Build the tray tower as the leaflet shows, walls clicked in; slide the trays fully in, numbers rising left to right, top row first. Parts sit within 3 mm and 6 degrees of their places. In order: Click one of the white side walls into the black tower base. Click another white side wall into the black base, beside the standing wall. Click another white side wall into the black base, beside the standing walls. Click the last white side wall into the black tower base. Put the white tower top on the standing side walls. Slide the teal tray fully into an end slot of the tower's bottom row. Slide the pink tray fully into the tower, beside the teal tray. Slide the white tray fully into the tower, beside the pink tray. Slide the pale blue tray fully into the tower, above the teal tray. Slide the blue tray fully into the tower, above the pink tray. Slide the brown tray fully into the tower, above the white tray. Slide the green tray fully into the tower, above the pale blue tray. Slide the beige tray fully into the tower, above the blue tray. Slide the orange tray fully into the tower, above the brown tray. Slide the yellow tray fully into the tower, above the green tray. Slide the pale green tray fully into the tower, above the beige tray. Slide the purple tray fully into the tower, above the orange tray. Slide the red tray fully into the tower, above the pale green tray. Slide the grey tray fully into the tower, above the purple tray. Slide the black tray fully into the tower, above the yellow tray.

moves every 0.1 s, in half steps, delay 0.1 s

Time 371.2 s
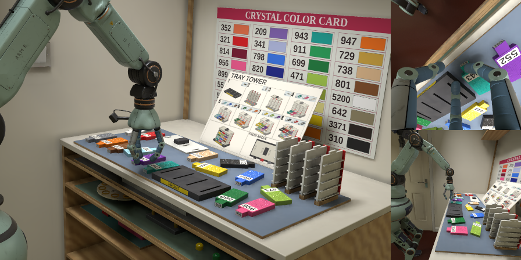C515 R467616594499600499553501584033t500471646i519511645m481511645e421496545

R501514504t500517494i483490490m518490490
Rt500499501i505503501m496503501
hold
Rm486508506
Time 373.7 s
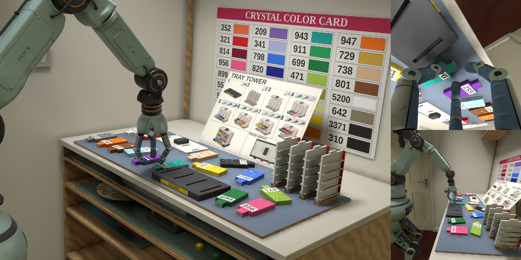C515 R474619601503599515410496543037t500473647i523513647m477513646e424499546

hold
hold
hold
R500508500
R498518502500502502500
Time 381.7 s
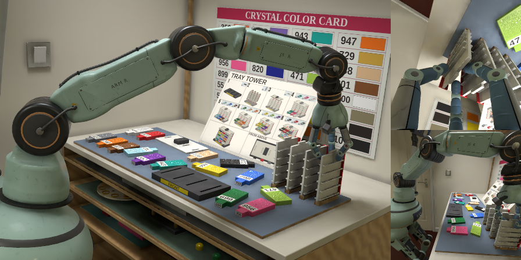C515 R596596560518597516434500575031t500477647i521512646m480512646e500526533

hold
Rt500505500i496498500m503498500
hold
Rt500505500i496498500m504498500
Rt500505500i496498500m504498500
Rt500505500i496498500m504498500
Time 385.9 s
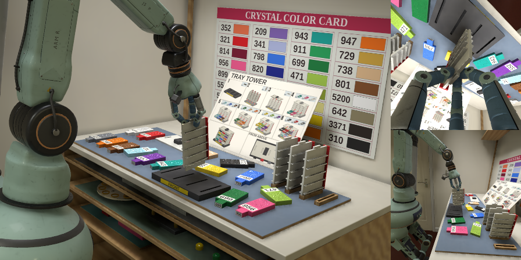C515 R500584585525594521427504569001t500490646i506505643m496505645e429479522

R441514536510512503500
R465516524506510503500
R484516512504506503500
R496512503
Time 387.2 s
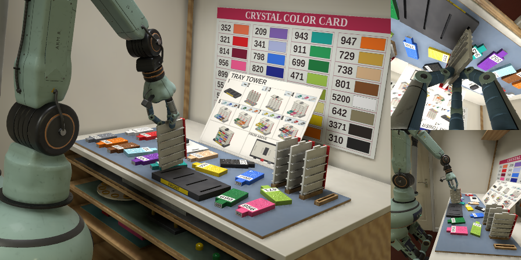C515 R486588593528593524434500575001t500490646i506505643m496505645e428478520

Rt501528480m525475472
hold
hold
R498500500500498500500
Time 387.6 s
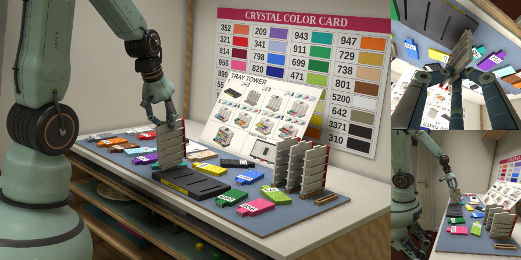C515 R485588592528593525434500575001t500490646i506505643m496505645e427478519

R498504500t501528480
R500508498t501528480
R500510498t501528480
R500510500t501528480
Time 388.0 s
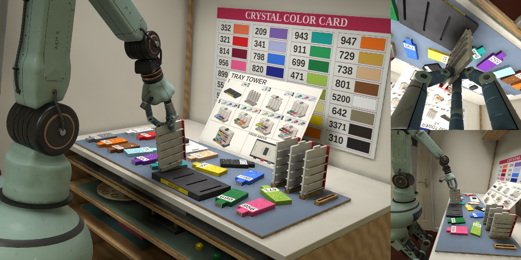C515 R485590591528593525433500574001t500490646i506505643m496505645e427478519

R500506500t501528480m525475473
R500502500t501528480
Rt501528480
Rt501528480
Rt501528480
R502502502498498502500t502528480m524474473
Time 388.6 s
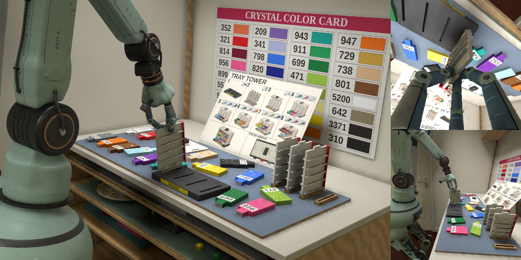C515 R485591591528593525433500574001t500490646i506505643m496505645e428478520

R505504507493498505500t502528480
R507504509491500507500t502528480
R509504509493500507500t502529480
R507504507493500507500t502529480
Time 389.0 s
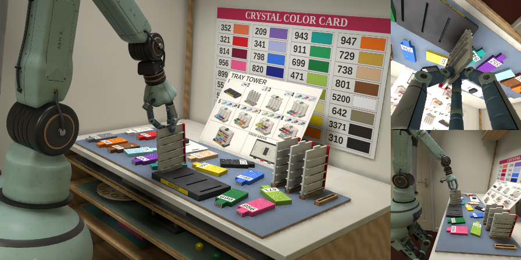C515 R486592593524595522433500574000t500489646i506505643m495505645e430479523

R507506507495500505500t502529480
R507506507496500503500t502529480
R505508505497500504500t502529480
R504508503t502529479
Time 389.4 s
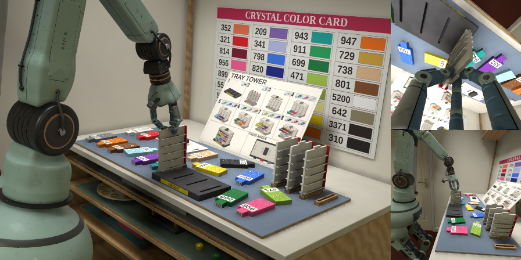C515 R487593594520596518433501574000t500489646i505505643m495505645e433480527

R502510500t502529480
R498512500t502529480m524474474
R498516500t502529480
R500520500t502529480
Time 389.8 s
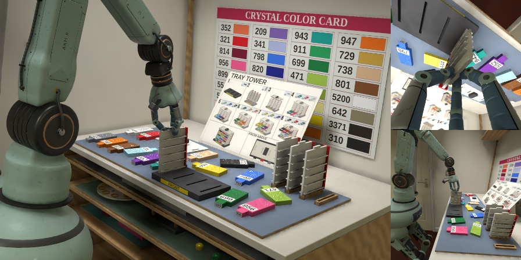C515 R488594594520596518433500574000t500489646i505505643m495505645e434480528

Rt502529480
R500500500500500500500t500528481m531481470
hold
hold
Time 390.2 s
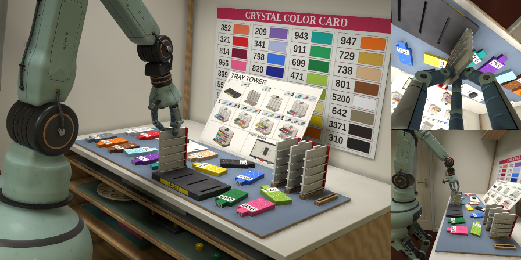C515 R488594594520596518432500574000t500489646i505505643m495505646e434480528

hold
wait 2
R498502500498500502500t500520488i481487485m523485481
R498500500t500506497i494496496m507495495
R498498500t500499500i501501500m499501500
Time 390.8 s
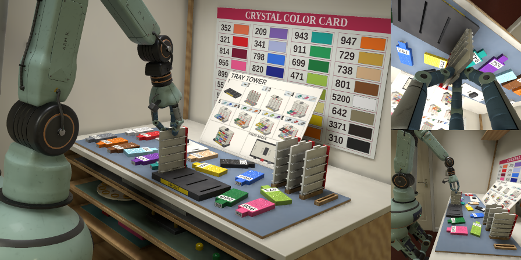C515 R488594594520596518433500574001t500489646i505505643m495505646e434480528

Rt500497500i502502500m497501500
R498498500t500495500i504502500m495503500
R498496500t500488499i510504501m488506500
R500490500t500489500i511504502m488505500
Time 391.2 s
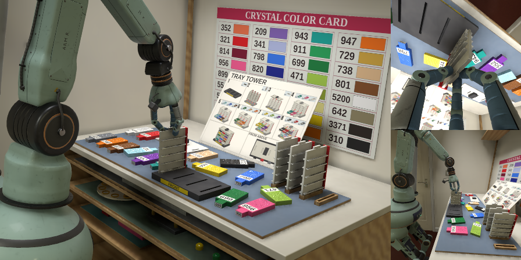C515 R488594594519597517433500574008t500485646i508507644m492507646e434480528

R502484500t500494500i509503502
R508472499500502500500i505502502m495501501
R521460497t500501500i503501501
R543456492500506502500
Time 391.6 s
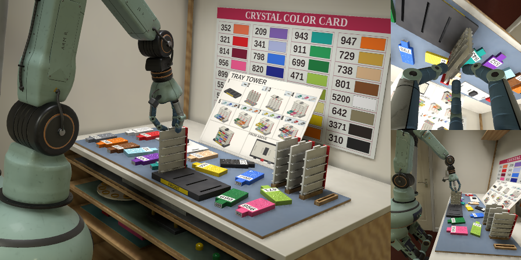C515 R488590594520597517433500574030t500476646i519511646m481512646e433479526

R569458485502512502500
R596468477502516502500
R611480468501520504500
R622488464503522504500
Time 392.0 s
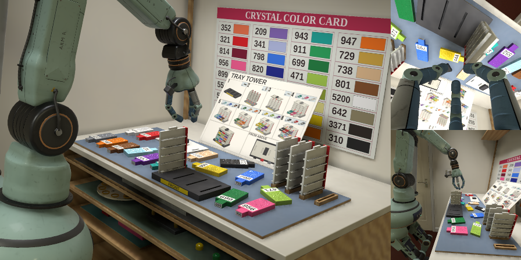C515 R503581591519597517439498579031t500476646i520512646m480512647e435480527

R622492464504522503500
R624492462504522503500
R624494462504522503500
R622498462502516500500
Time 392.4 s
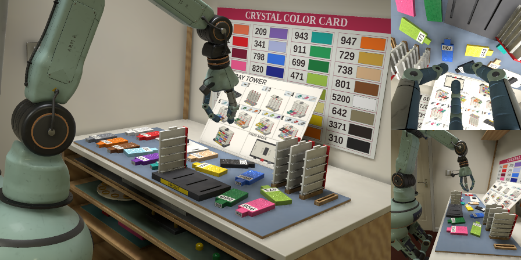C515 R529579583518597517453493588031t500476646i520512646m480512647e448484533

R622500464500508500500
R624506466496496497500
R623514468495482495500
R621520472495472493500
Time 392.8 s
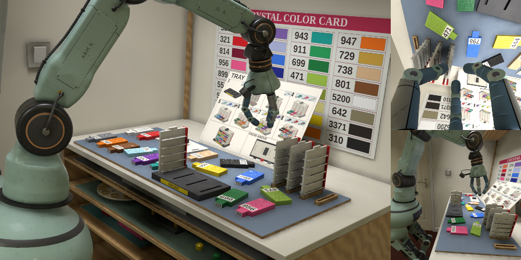C515 R556579574517597516458493590031t500476646i520512646m480512647e467493535

R613524473493468493500
R592526478493472493500
R567526485495478493500
R539522493499486496500
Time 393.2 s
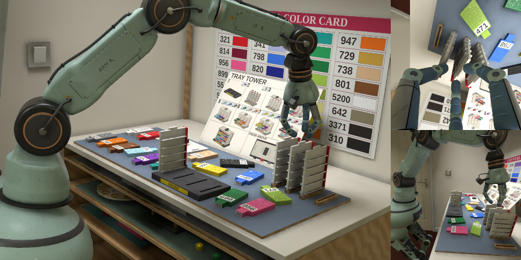C515 R580584568517597515439498580031t500476646i520512646m480512647e486509536

R516514498
R504506501500498498500
R500502500
hold
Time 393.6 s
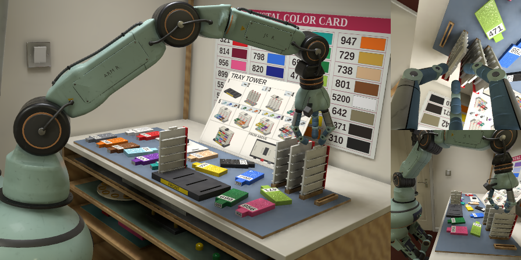C515 R585587567518597516434500575031t500476646i520512646m480512647e491514536

hold
R503506504
R507510509
R511518512
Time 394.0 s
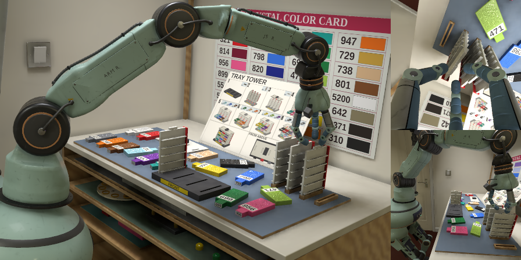C515 R586588567518597516434500575031t500476646i520512646m480512647e491514536

R511522512
R507528507
R503528504
R500522502
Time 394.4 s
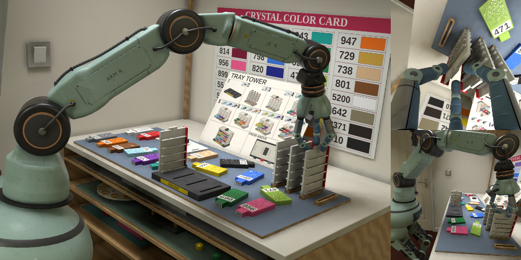C515 R588593569518597516434500575031t500476646i520512646m480512647e493518537

R500514500
R500508500
hold
hold
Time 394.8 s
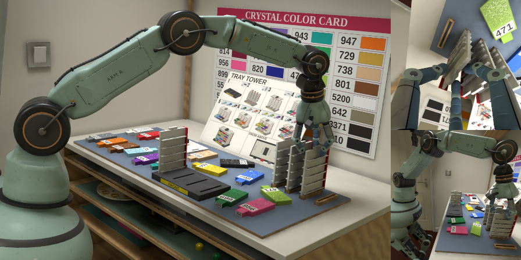C515 R588596570518597516434500575031t500476646i520512646m480512647e494518537

hold
Rt500504500i496498500m505497499
hold
Rt500504500i496498500m505497500
Rt500504500i496497500m504498500
Rt500504500i496497500m504498500
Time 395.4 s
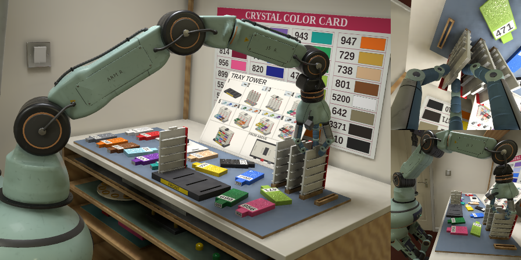C515 R588596570518597516434500575022t500480646i517510646m484509646e494518537

Rt500504500i496497500m504498500
Rt500504500i496498500m504498500
Rt500504500i496498500m504498500
Rt500504500i496498500m504497500
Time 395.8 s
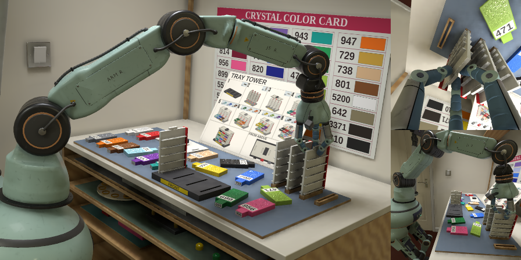C515 R588596570518597516434500575012t500485646i512507647m488507647e494518537

Rt500499500i496497500m504497500
Rt500499500i500499500m505497500
Ri501500499m505496499
Rt500507497i492495495m507495495
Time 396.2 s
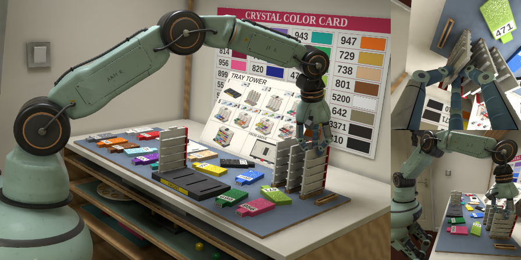C515 R588596570518597516434500575008t500485647i509505647m492505647e494518537

Rt500518490i478488485m520488484
Rt500527483i469482474m529482472
Rt500528481i469482471m531481469
R500494500
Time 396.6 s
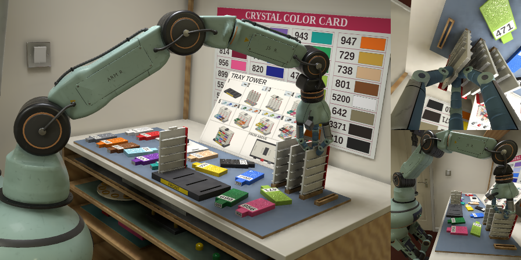C515 R588596570518597516434500575001t500487646i506504645m495504646e494518537

R500488500t500527482i470482472
R493480493502504500500
R478472483504512503500
R458464466506526503500
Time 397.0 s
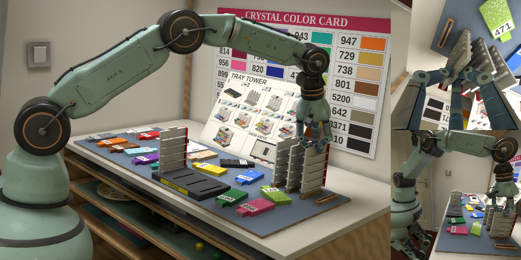C515 R587594569518597516435499576000t500488645i505504644m495504645e493517537

R436462449509540505500
R417466444511548506500
R402476451513548506500
R393486474511540506500
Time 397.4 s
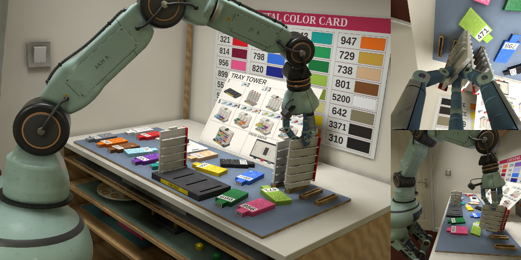C515 R574587560520596517458492591000t500488645i505504644m495504645e479501532

R387496503510530503500
R383504527506520501500
R382510541504510501500
R381510547502498498500
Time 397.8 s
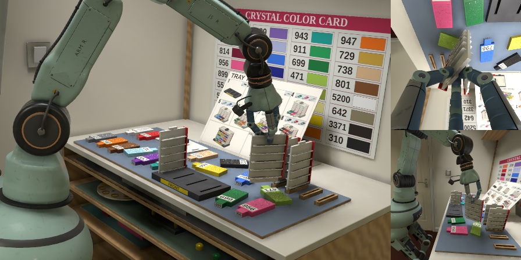C515 R550585559524595519481485597000t500488645i505504644m495504645e458487529

R381504549499484496500
R381498549495470493500
R381494549491458489500
R385494547489452488500
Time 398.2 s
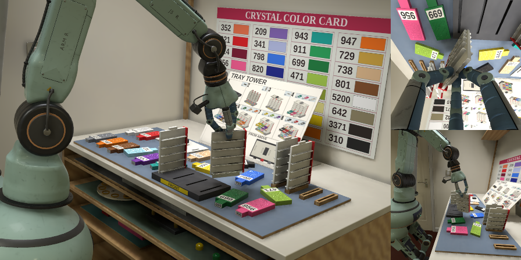C515 R524586570526594521471487595000t500488645i505504644m495504645e440481527

R391498546489452488500
R410504538491460491500
R434510529493470493500
R461514517496482497500
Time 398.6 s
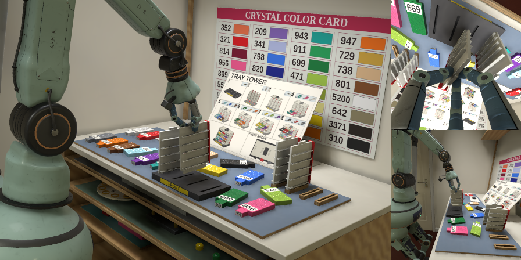C515 R500586580528593522441498581000t500488645i505504644m495504645e427478520

R483514510498492500500
R496510503
hold
hold
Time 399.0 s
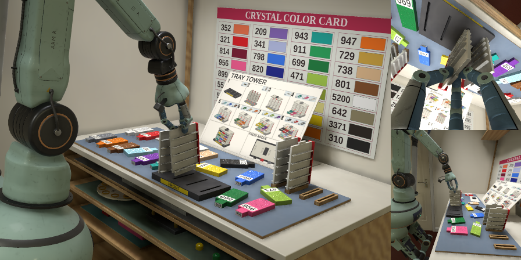C515 R495589582527594522435501576000t500488645i505504644m495504645e427478519

R500500500502498500500
hold
R500500500500500500500
hold
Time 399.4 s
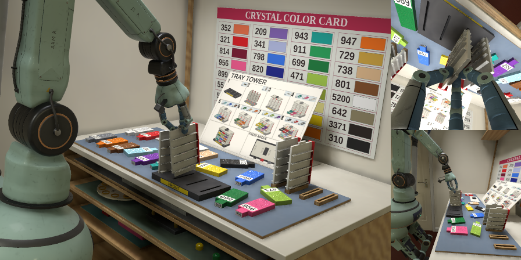C515 R495589582527593523434500575000t500488645i505504644m495504645e427478520

hold
R498500498
R495502495
R495504495
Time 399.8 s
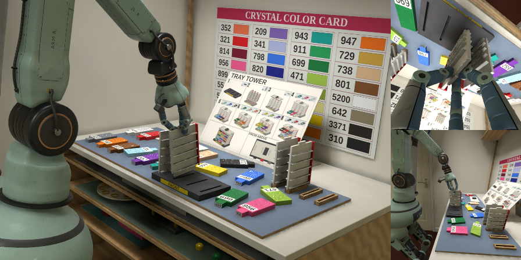C515 R495589582527593523434500575000t500488645i505504644m495504645e427478519

R496508497500498500500
R500510500
R500508500
hold
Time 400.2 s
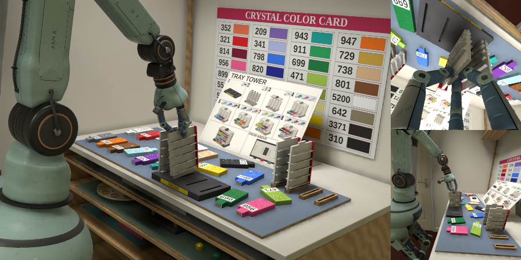C515 R494591581527594523433500575000t500488645i505504644m495504645e427478520

hold
hold
R502500502498500502500
R505502505495500505500
R507504505495500509500
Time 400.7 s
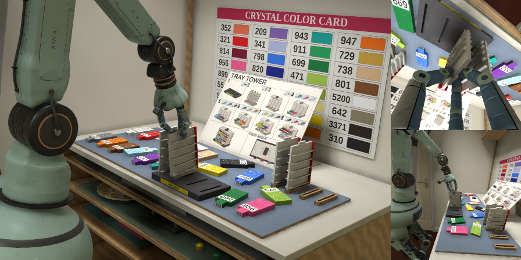C515 R494591581526594523433500575000t500488645i505504644m495504645e428478520

R509504505493500509500
R509506505493500507500
R509504507495500505500
R509504507495500505500
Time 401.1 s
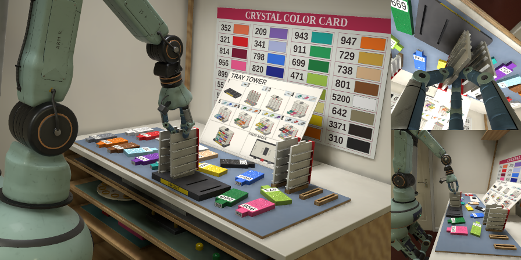C515 R496592583520596518433500575000t500488645i505504644m495504645e432479524

R507506505
R504510503
R500510500
R498510500
